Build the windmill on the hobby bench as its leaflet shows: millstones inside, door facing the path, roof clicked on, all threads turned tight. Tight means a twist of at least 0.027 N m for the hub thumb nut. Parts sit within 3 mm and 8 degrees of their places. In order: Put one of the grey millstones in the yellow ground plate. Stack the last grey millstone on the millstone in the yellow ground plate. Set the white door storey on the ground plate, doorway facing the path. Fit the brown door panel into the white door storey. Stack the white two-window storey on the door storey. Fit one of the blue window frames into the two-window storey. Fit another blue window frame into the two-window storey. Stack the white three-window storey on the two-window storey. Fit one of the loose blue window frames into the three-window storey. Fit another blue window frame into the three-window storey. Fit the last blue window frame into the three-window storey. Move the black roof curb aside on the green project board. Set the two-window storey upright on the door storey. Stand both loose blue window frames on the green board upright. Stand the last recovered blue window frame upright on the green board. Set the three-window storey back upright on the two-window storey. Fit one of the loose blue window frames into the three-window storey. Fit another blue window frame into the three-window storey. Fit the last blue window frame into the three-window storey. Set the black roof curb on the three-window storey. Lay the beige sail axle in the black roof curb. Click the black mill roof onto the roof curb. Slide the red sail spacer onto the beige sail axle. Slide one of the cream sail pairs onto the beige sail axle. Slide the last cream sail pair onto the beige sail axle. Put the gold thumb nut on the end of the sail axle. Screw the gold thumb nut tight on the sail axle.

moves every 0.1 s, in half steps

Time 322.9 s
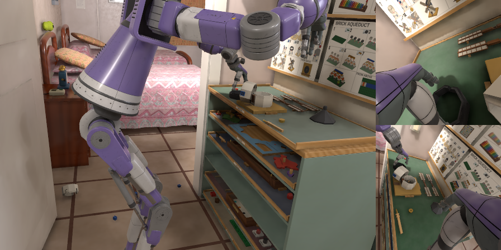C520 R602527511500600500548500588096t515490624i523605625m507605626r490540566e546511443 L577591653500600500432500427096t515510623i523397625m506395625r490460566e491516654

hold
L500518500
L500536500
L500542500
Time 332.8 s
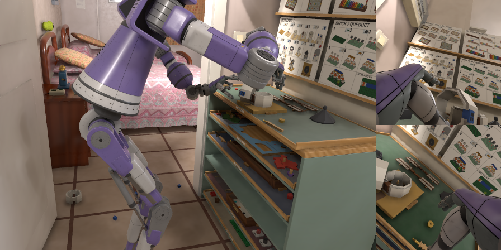C520 R588568556500600500589500545096t515490624i523605625m507605626r490540566e554536472 L568586624591521465461570441096t515511623i523400626m506395625r490460566e468544651

hold
hold
hold
Lt500501499i501494498m500498500
hold
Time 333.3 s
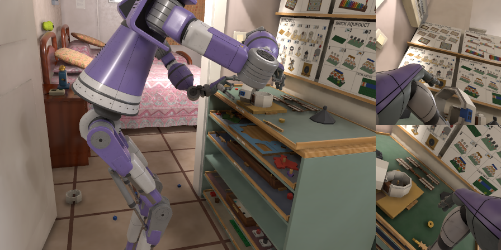C520 R588568556500600500589500545096t515490624i523605625m507605626r490540566e554536472 L568586624591521465461570441096t515511623i523399626m506395625r490460566e469545650

hold
Lt500501500
hold
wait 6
L512502498500498500500e515502496
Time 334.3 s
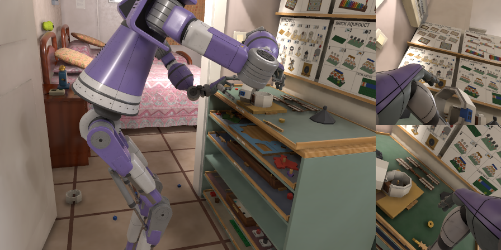C520 R588568556500600500589500545096t515490624i523605625m507605626r490540566e554536472 L568586624591521465461570441096t515513623i524396625m506394625r490460566e469545650

L523504494
L532504489502498500500
L530506489
L528506490
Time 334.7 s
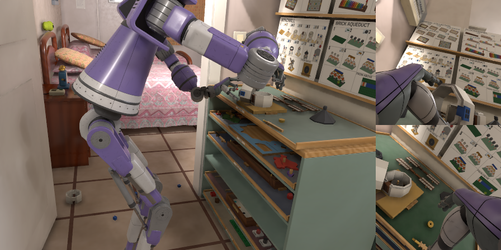C520 R588568556500600500589500545096t515490624i523605625m507605626r490540566e554536472 L574587622592521466462571441096t515512623i524396625m506394625r490460566e473547648

L522506491
L513502496500500500500
hold
hold
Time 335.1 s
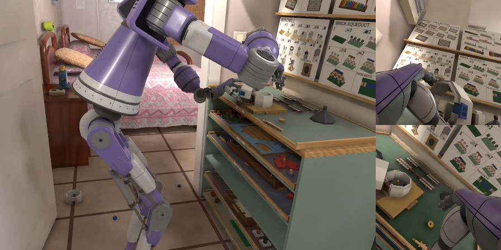C520 R588568556500600500589500545096t515490624i523605625m507605626r490540566e554536472 L577588621592521466462571441096t515513623i524396625m506394625r490460566e475548647

hold
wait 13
Lt500492501i500503500m500503500
Lt500490501i500505500m500506500
Lt500494501i500504500
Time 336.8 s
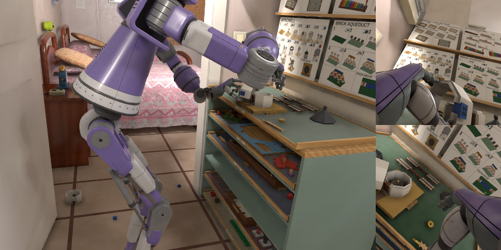C520 R588568556500600500589500545096t515490624i523605625m507605626r490540566e554536472 L577588621592521466462571441096t515509623i524398626m506396625r490460566e475548647

Lt500497501i500498499m500506500
Lm500506500
hold
Lt500489502i500501500m500502500
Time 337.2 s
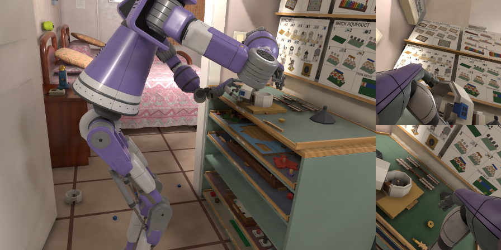C520 R588568556500600500589500545096t515490624i523605625m507605626r490540566e554536472 L577588621592521466462571441095t515509623i524399626m506401625r490460566e475548647

Lt500483503i500503501m500505501r500500497
Lt500478503i500506502m500508501
L496494501m500509501r500500497
L493486503t500481502i500507502m500510500r500500497
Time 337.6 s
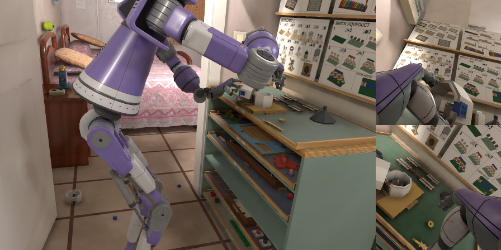C520 R588568556500600500589500545096t515490624i523605625m507605626r490540566e554536472 L576588621592521466461571441092t514506624i524398626m506399625r490459563e475548647

L491480505t501482502m500511500
L493478505r500500497
L495484503
Li499507502m500508501r500499497
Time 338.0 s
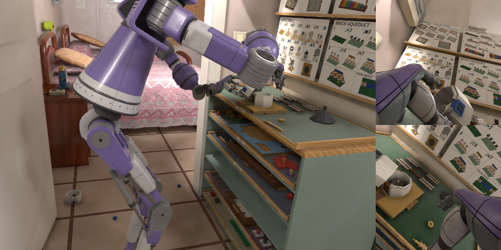C520 R588568556500600500589500545096t515490624i523605625m507605626r490540566e554536472 L575584622592521466462571441071t515492626i524404627m506408625r490459560e473546649

Lt500491499i500504500m500503500r500499497
Lt500511498i500493498r500501507
Lt500507499i501495498m500505500r500501508
Lt500502499i500497498m500505500
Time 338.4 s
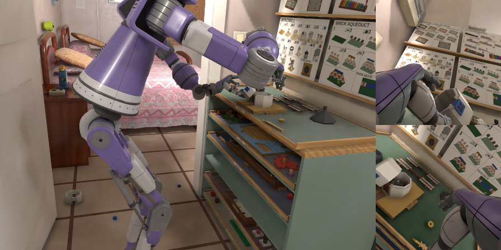C520 R588568556500600500589500545096t515490624i523605625m507605626r490540566e554536472 L575584622592521466462571441072t515494625i524401626m506412625r490460564e473546649

Lt500499499i500502499m500505500
Lt500498500i500503500m500505500
Lt500497500i500504500m500505500
Lt500496500i500505500m500505500
